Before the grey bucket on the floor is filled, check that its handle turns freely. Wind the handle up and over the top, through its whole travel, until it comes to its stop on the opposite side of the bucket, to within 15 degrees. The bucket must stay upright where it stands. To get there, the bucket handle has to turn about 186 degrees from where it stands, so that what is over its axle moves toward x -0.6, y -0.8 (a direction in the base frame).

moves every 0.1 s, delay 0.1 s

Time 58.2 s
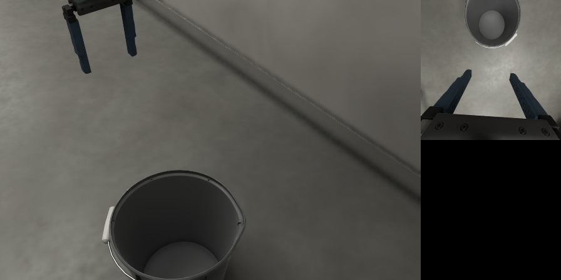C544 R450601401500600500421500439080e511541445

hold
R499500499499497500500
R498500497498493500500
R497500495497488501500
R496500493496484501497
R496500492496482501500
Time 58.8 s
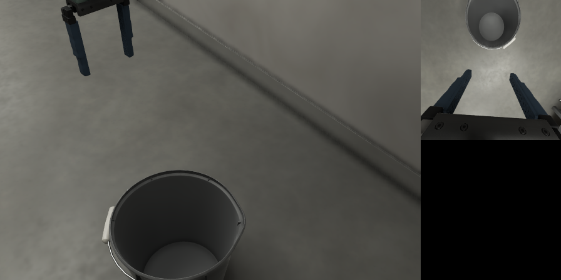C544 R448601399500600496432496427077e510540446

R496499492496482501500
R496499492495482501500
R495500492495482501497
R496500492496483501500e492493502
R496500492496483500500
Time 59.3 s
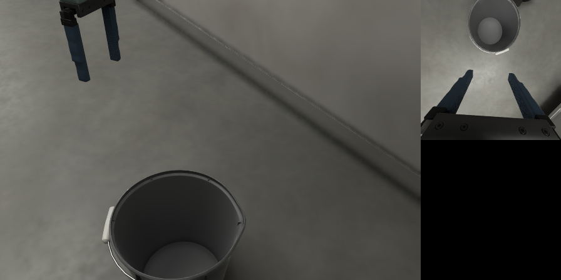C544 R446601395501599487461489409074e507538447

R496500492495482500500
R496499492495482501500
R497499492495482501500
R496500492496482501496
R496500493496482501500
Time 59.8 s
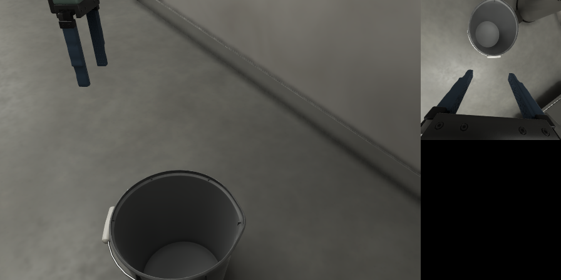C544 R444601390506598480494480402071e503535445

R497499492495482501500
R497499492495482501500
R496500493496482501500
R496500493496483501500e489492495
R497499493495483501497
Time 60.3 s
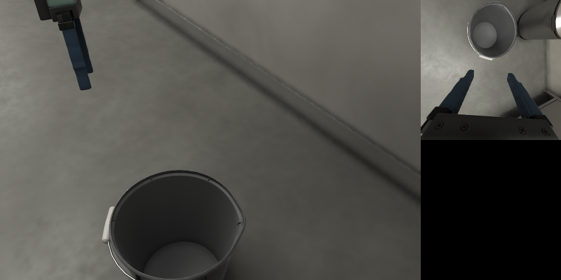C544 R442601386512596475528472408070e498532443

R497499493495482501500
R496500493496482501496
R496500493496482501500
R497500492495482501500
R497499493495482501500
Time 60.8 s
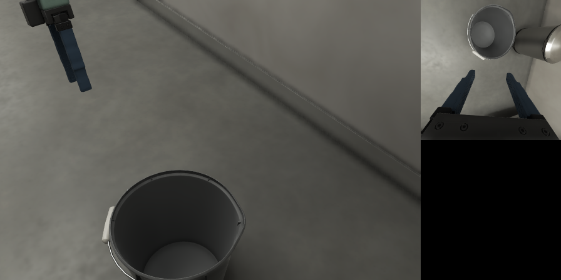C544 R440601382520594471557465426065e492530438

R497499493496482501500
R497499493496482501500
R497500494496482501496
R497500494495482501500
R497500493495483501500
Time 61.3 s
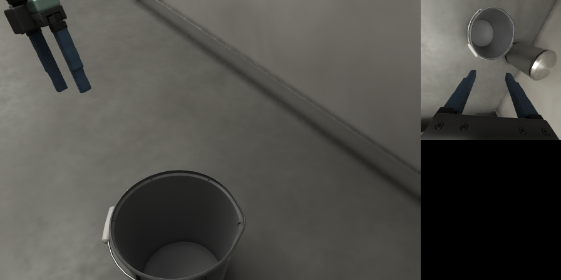C544 R438600379529592472579461453061e486527430

R497499493496482501500
R496499494496482501500
R496500494496482501500
R497500494496482501497
R497499495496485501500
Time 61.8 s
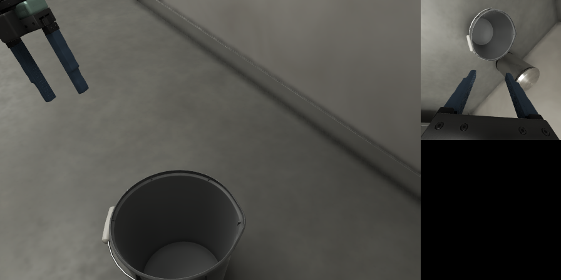C544 R437600375536590476590460486058e480524420

R498500496497489500500
R499500498498493500500
R499500499
hold
hold
hold
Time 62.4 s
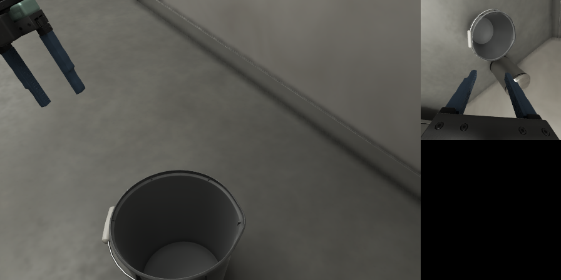C544 R436600374539589477591460497058e479522415

R500501500
R500505500e499502502
R500509500e499507502
R500512500e500513501
R500517500e500517500
R500521500e500520500
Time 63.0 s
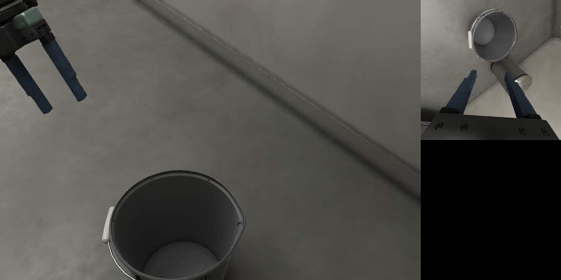C544 R436606374539589477591460497058e478528416

R500524500e500522499
R500527500e500523496
R500525500e500522497
R500520500e500521500
R500519500e500520501
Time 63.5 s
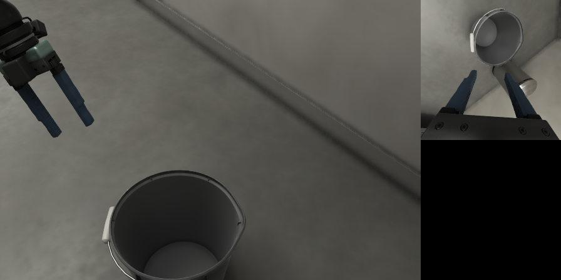C544 R436619374539589477591460497058e478540415

R500521500e500520500
R500520500e500520501
R500519500e500520501
R500519500e500520500
R500519500e500519500
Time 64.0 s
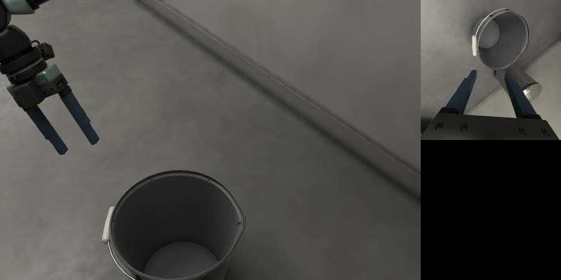C544 R436630374539589477591460497058e478551415

R500519500e500519500
R499520500e500520500
R500521500e500521500
R500520500e500521500
R500520500e500520500
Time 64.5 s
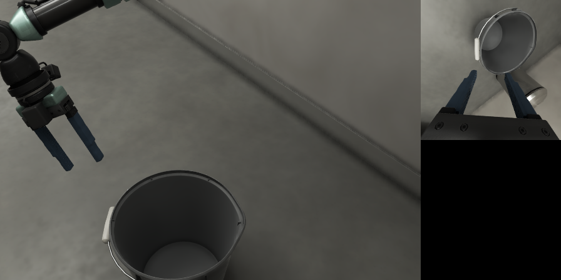C544 R436641374539589477591460497058e478562415

R500520500e500520501
R500520500e500520501
R500520500e500520500
R500519500e500520500
R500520500e500520500
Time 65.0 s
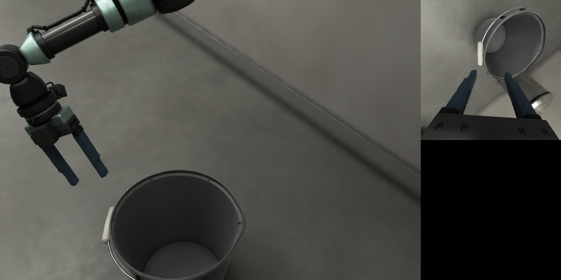C544 R436652374539589477591460497058e478573415

R500521500e500520500
R500520500e500520500
R500519500e500520500
R500519500e500520501
R500518500e500520502
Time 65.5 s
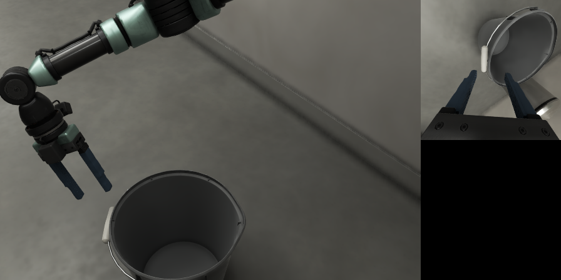C544 R436664374539589477591460497058e478584415

R500515500e500519503
R500512500e500515503
R500507500e500509501
R500503500e500503500
hold
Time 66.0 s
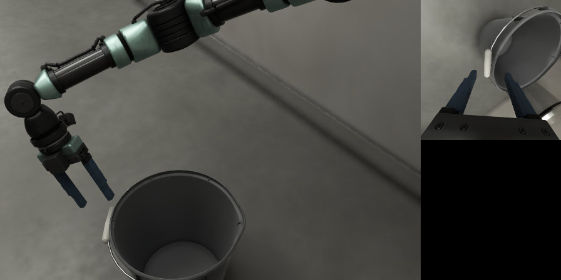C544 R436669374539589477591460497058e478591416

hold
hold
R506513497500499500500
R512525494
R514532492
R514533492
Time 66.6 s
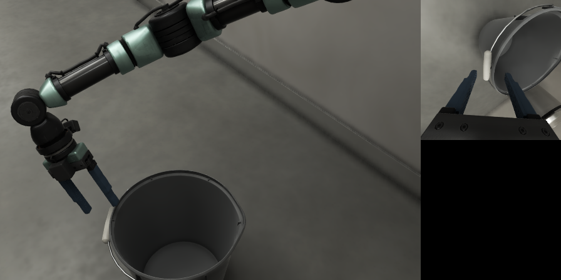C544 R439676372539589477591459498058e480595414

R514530493
R513525494
R511517495
R510509497
R506501499500500501500
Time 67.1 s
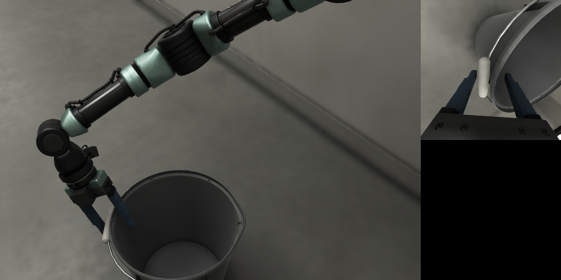C544 R446689369539589477591460498058e484601413

R503495500501499501500
R500487501502499502500
R498480502502499502500e498492516
R499474502503499503500
R501470502503499504500
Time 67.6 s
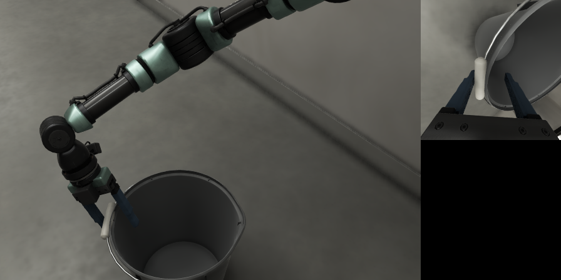C544 R447683369536591480593463498058e484599421

R505468501504499505500
R510467501505498506500
R517467501505498506500
R521468501505498506500e504490521
R523473500505498506500e503490517
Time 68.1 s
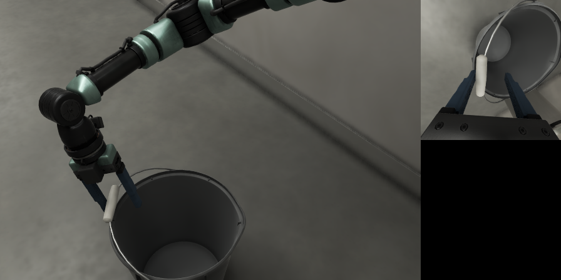C544 R452664370525596489597474498058e487595434

R522480499504499505500
R514490499
R504497500501500500500
R500500500
hold
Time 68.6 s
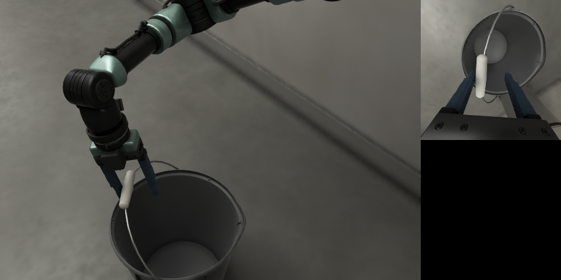C544 R460657370519598495598481498058e488593437

R501499500500499500482
R505496500501499502500
R511493500503499504476
R518490501504500506500
R526490501505500508500
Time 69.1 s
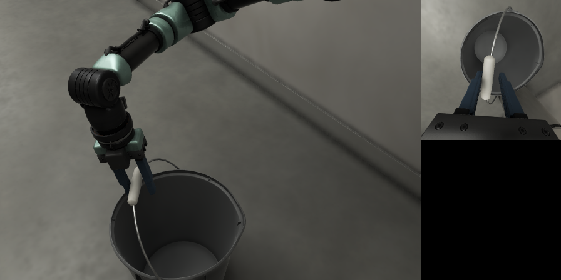C544 R463655370515599498599485498024e488593439

R533493501506499509500
R538498501506499509500e502500503
R539503500506500509500e495493501
R538508500505500509500e492493495
R537512501505500509500e492498489
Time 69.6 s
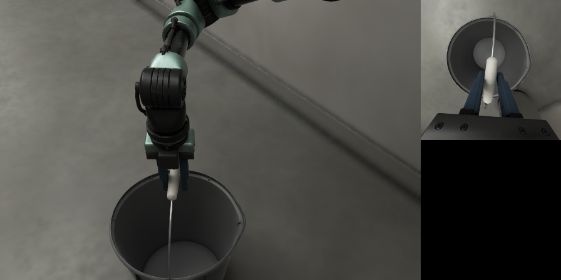C544 R482653370497600509600503499024e488591440

R534514501505501509518e489498482
R528515500505501508500e489501478
R522515500504501508534e493507476
R517516500504501508500e493508474
R514517499504501508500e492506470
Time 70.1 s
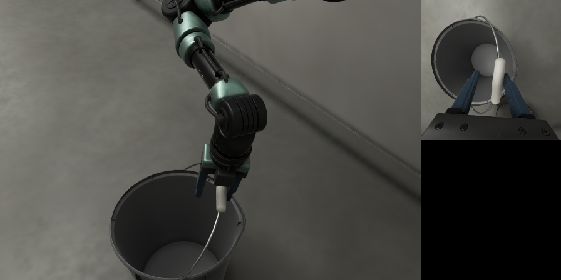C544 R498661371480596517598520498059e483593428

R514519499504501508500e496510470
R515521500504501508500e498511469
R513524500503501508500e499510468
R510525500503501507500e503512473
R507523500503501506500
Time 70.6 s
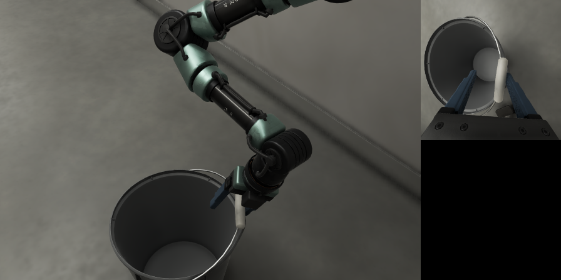C544 R505673371466591524593536499059e482599411

R505521500502501506500
R503519500502501506500
R502517500502501505500
R502513500501501503500
R502510500500500502500
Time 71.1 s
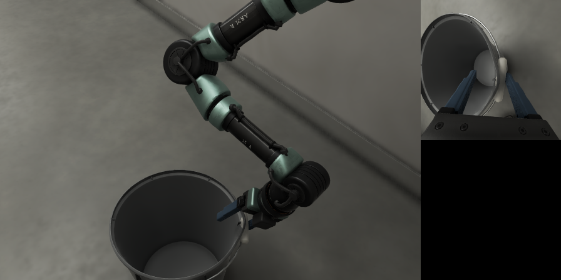C544 R507684371457585529589546498059e487606404

hold
R501502500
R500500500
hold
R500499500500500500521
R502497499
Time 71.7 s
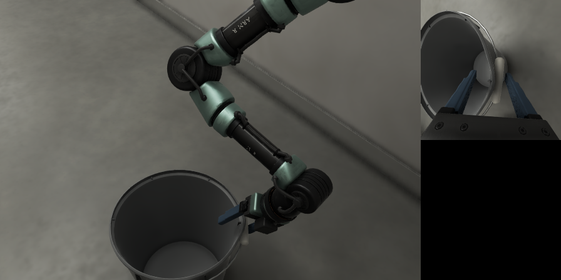C544 R508686371456585529588547499062e488607404

R504492497e499499495
R506484495e494493487
R508475494e490486479
R509464494e487479474
R509458495e485473472
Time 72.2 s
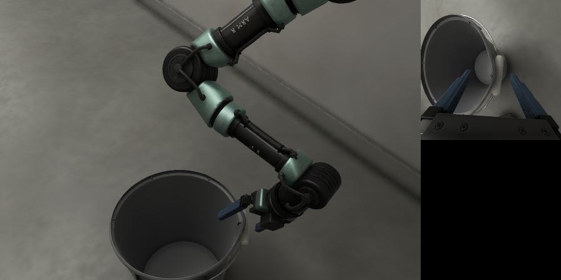C544 R511677368456585529588547499080e484601396

R506459496e486471474
R503465498e489473479
R501480500e494484489
R500494500e498495496
Re500499498
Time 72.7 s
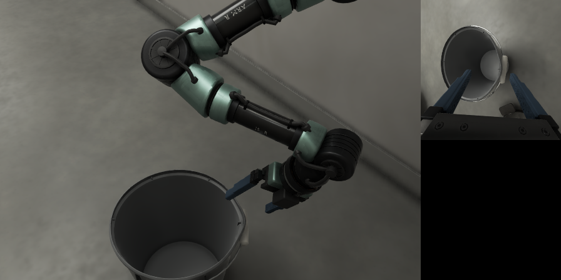C544 R513660367456585529588547499080e479590387

hold
hold
hold
hold
hold
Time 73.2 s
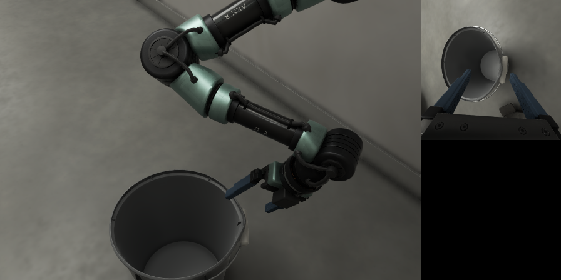C544 R513660367455585529588547499080e479590387

hold
hold
hold
hold
hold
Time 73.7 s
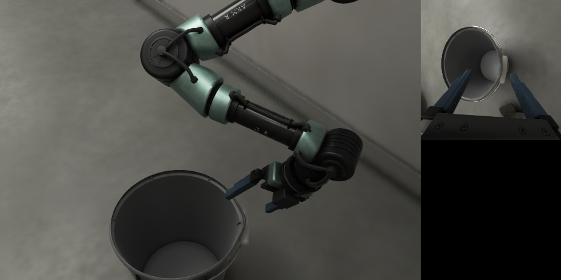C544 R513660367455585529588547499080e479590387

done
